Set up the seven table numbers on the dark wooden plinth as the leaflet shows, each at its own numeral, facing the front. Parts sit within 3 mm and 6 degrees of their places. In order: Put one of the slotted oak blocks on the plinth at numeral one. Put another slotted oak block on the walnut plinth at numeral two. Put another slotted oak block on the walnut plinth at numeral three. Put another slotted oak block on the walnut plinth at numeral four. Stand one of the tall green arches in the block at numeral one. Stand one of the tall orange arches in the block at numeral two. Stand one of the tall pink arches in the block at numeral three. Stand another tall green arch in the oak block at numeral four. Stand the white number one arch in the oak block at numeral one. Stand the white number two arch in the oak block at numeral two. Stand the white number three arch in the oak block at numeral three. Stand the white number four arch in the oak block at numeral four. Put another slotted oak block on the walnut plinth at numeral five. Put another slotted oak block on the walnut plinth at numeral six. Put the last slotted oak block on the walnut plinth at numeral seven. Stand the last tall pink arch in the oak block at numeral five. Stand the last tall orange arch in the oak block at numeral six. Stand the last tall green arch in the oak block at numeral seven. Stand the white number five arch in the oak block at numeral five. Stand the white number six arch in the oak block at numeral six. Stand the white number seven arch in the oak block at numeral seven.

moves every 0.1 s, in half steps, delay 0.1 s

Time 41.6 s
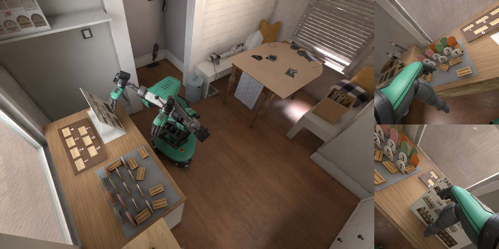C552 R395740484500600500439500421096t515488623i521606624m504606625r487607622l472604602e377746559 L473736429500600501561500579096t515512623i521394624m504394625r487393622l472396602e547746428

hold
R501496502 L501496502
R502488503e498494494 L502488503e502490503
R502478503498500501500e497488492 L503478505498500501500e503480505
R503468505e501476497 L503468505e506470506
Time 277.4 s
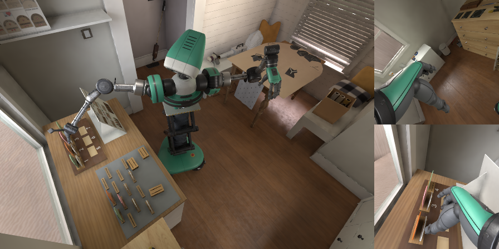C552 R311769426469594483454501589062t515494624i515599625m506544574r490540566l479539559e389686467 L629663451499600500470500595096t515512623i521394624m504394625r487393622l472396602e637685519

B509508507
B516514513
B523519518
B528525522
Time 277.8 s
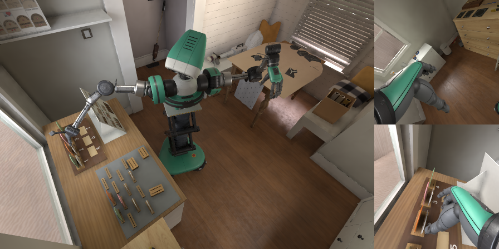C552 R315769422470594482453501588062t515494624i515599625m506544574r490540566l479539559e394686462 L632662452500600500469500595096t515512623i521394624m504394625r487393622l472396602e641685519

B533529526
B537533530
B540536533
B541538535
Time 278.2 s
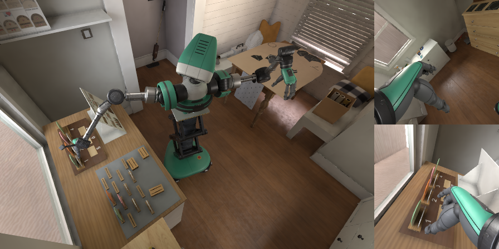C552 R341769395471594480445501584062t515494624i515599625m506544574r490540566l479539559e414686444 L654662452499600500461500592096t515512623i521394624m504394625r487393622l472396602e655685520

B543539536
B543539536
B543538535
B541537533
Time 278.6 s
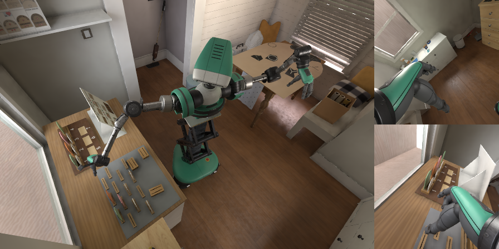C552 R376769365474594477437501577062t515494624i515599625m506544574r490540566l479539559e443686421 L682663455499600500451500587096t515512623i521394624m504394625r487393622l472396602e675685523

B538534531
B533530528
B529526524
B524521519
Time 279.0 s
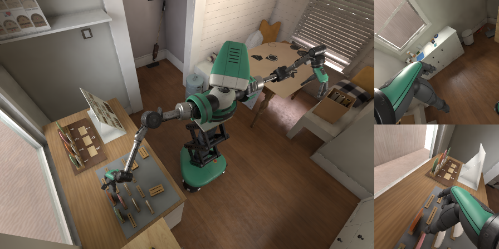C552 R409768342476594475430501571062t515494624i515599625m506544574r490540566l479539559e471686404 L706663461499600500443499582096t515512623i521394624m504394625r487393622l472396602e691685528

B518515514
B511510509
hold
hold
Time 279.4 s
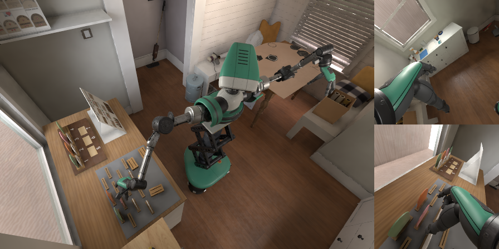C552 R426768332477594474426500568062t515494624i515599625m506544574r490540566l479539559e485686397 L717663464499600500439499579096t515512623i521394624m504394625r487393622l472396602e699685531

hold
hold
hold
hold
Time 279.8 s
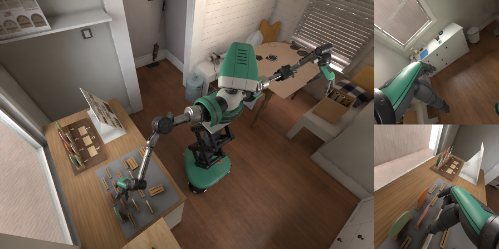C552 R425769332477594474426501568062t515494624i515599625m506544574r490540566l479539559e485686397 L715662465499600500439500579096t515512623i521394624m504394625r487393622l472396602e700685531

hold
hold
hold
hold
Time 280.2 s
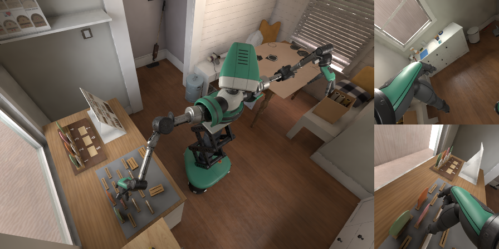C552 R426768332477594474426501568062t515494624i515599625m506544574r490540566l479539559e485686397 L716663464499600500439500579096t515512623i521394624m504394625r487393622l472396602e700685531

R515510493500504500500
R533522485500510500500
R552538475500516500500
R562550470500518502500
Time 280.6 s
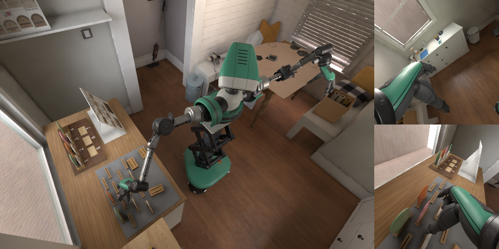C552 R428770331477594474428501569062t515494624i515599625m506544574r490540566l479539559e485688395 L716662465499600500439500579096t515512623i521394624m504394625r487393622l472396602e700685531

R560558470500518500500
R548558477500516500500
R529546487
R510530497
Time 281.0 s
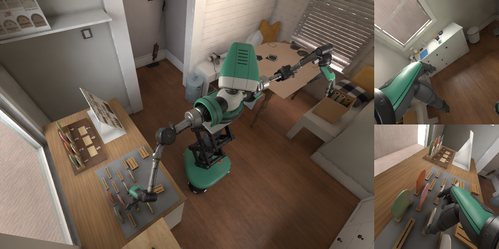C552 R440781325474594478438501578062t515494624i515599625m506544574r490540566l479539559e490700388 L716663464499600500439500579096t515512623i521394624m504394625r487393622l472396602e700685531

R500516502498500500500
hold
R500500500
hold
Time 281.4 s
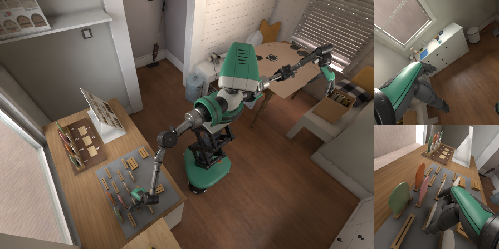C552 R443787324473594478439501580062t515494624i515599625m506544574r490540566l479539559e491704386 L716663465499600500439500579096t515512623i521394624m504394625r487393622l472396602e700685531

hold
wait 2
R500512498
R502526496
R502530496
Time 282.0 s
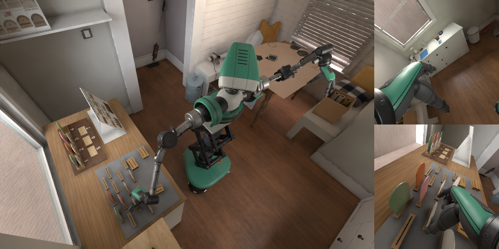C552 R443788324473594478439501580062t515494624i515599625m506544574r490540566l479539559e492704386 L716663465499600500439500579096t515512623i521394624m504394625r487393622l472396602e700685531

R502526498
R502520500
R500512500
hold
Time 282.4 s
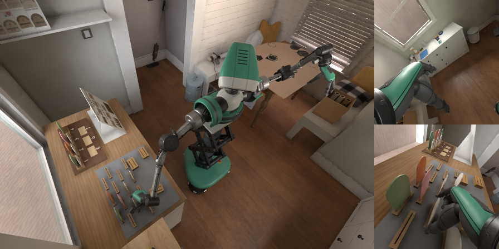C552 R443794323473594478439501580062t515494624i515599625m506544574r490540566l479539559e494709384 L716663464499600500439500579096t515512623i521394624m504394625r487393622l472396602e700685531

hold
Rt500503500i500497500
Rt500509500i500491500
Rt500503501i500498501
Rt500506501i500495501m500500498r500500498l500500498
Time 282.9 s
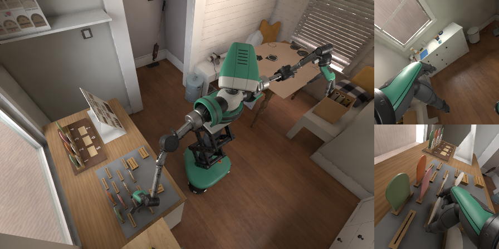C552 R443795323473594478439501579054t515500624i515593626m506544574r490540566l479539559e494710384 L716663465499600500439500579096t515512623i521394624m504394625r487393622l472396602e700685531

Rt500503500i500497500m500500501r499500500l500500501
Rt500501499m500500501l500500501
Rt500496499i500505499r500500501l500500501
Rt500501500i500501500m500500499r500500499l500500499
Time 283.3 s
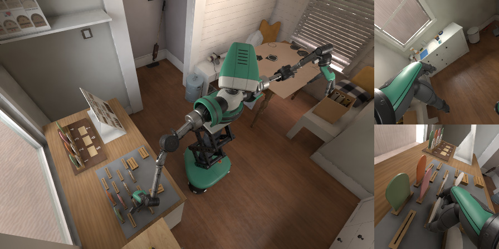C552 R443795323473594478439501579051t515501624i515591626m506544574r490540566l479539560e494710384 L716663465499600500439500579096t515512623i521394624m504394625r487393622l472396602e700685531

Rt501507500i501495500m500500497r500500497l501500497
Rr500500497
Rt500499500i500502500m500500501r500500501l500500501
Rt500503500i500498500m500500501r500500502l500500501
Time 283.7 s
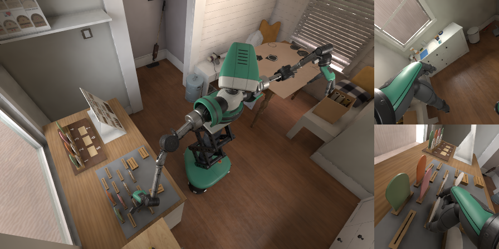C552 R443795323473594478439501579051t515502624i515592626m506543573r490540564l479539558e494710384 L716663465499600500439500579096t515512623i521394624m504394625r487393622l472396602e700685531

Rt500505501i500496501m500500498r500501499l500500499
Ri500495500r500500498
Rt500502501i500498501m500500498r500500498
Rt500495500i500504500m500500502r500500501l500500501
Rt500491500i500507500m500500504r500500502
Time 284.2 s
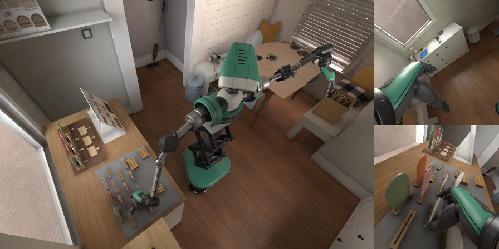C552 R443795323473594478439501579050t515503625i515592626m506544571r490540563l479539557e494710384 L716663465499600500439500579096t515512623i521394624m504394625r487393622l472396602e700685531

Rt500491499i500507499l500500502
Rt500495499r500500502
Rl501500501
hold
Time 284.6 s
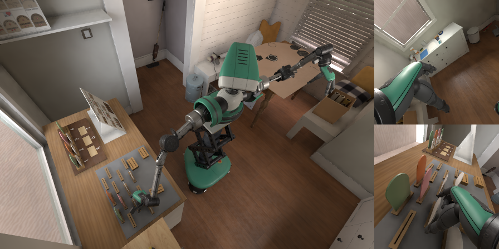C552 R443795323473594478439501579062t515494624i515599625m506544574r490540565l478539559e494710384 L716663465499600500439500579096t515512623i521394624m504394625r487393622l472396602e700685531

hold
hold
hold
hold
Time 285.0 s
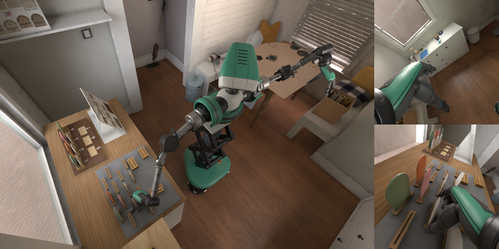C552 R443795323473594478439501579062t515494624i515599625m506544574r490540566l479539559e494710384 L716663465499600500439500579096t515512623i521394624m504394625r487393622l472396602e700685531

hold
Rt500504500i500496500
Rt500506500i500491500
Rt500506500i500494500
Rt500506500i500495500
Rt500502500
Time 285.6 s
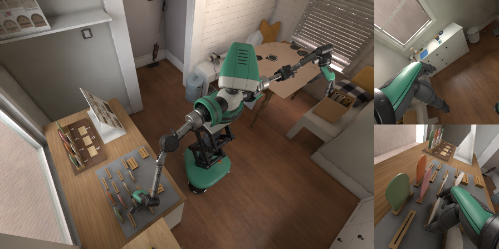C552 R443795323473594478439501579052t515501624i515592625m506544574r490540566l479539559e494710384 L716663465499600500439500579096t515512623i521394624m504394625r487393622l472396602e700685531

Rt500506501i500493501m500500498r500500499l500500499
Rt500507501i500493501m500500497r500500497l500500498
Rm500500497l500500497
Rm500500497r500500497
Rm500500497r500500497l500500498
Ri500493500m500500497l500501498
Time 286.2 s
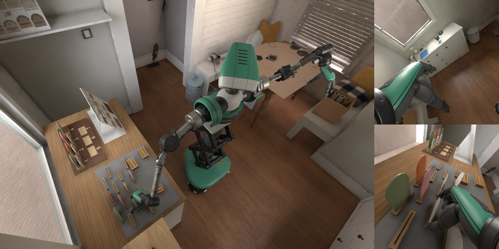C552 R443795323473594478439501579049t515503625i515590626m506544571r490540563l479539556e494710384 L716663465499600500439500579096t515512623i521394624m504394625r487393622l472396602e700685531

R498496500m500500497r500501498
R500482500
R500466500
R494450503502498500500i501494500m500500499r500501498l500500499
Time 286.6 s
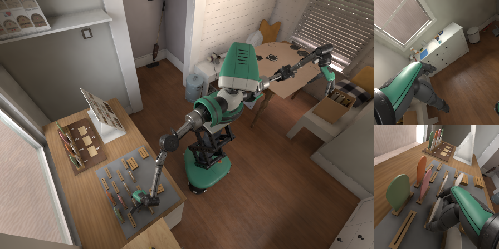C552 R443793323473594478439501579049t515502625i515589626m506544567r490541560l478540555e493708385 L716663464499600500439500579096t515512623i521394624m504394625r487393622l472396602e700685531

R485436507502494502500
R469424515500492504500
R458416520500490504500
R452412523500488504500
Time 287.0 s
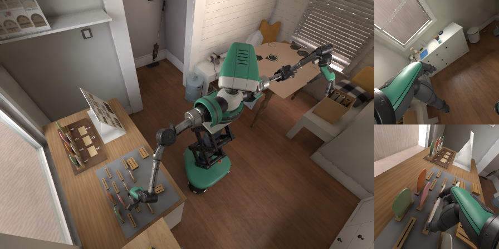C552 R439780325472593477436500577049t515502625i515589625m506544566r490542559l478540554e489698389 L716663464499600500439500579096t515512623i521394624m504394625r487393622l472396602e700685531

R452412525500486504500
R456418522500488504500
R461430518500490504500
R471450513500494504500
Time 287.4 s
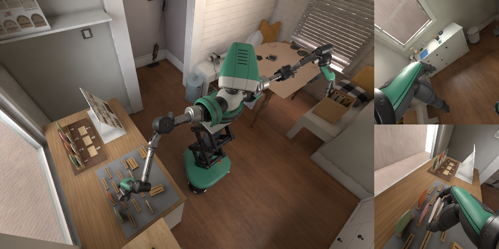C552 R429761330471592475429498571049t515502625i515589625m506544566r490542559l478540554e485683397 L716663465499600500439500579096t515512623i521394624m504394625r487393622l472396602e700685531

R481468508500496502500
R490486503
R498496502
hold
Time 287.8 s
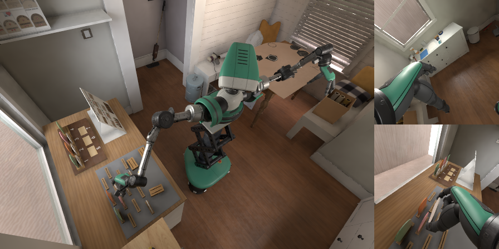C552 R424753332471592474427496568049t515502625i515589625m506544566r490542559l478540554e485679401 L716663465499600500439500579096t515512623i521394624m504394625r487393622l472396602e700685531

R500498500
hold
B498499499
B494496497
B489493494
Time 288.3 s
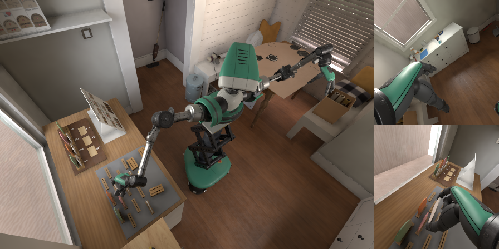C552 R424753332471592474427496568049t515502625i515589625m506544566r490542559l478540554e484679401 L716663464499600500439500579096t515512623i521394624m504394625r487393622l472396602e699685531

B484490491
B480487489
B476484488
B472482486
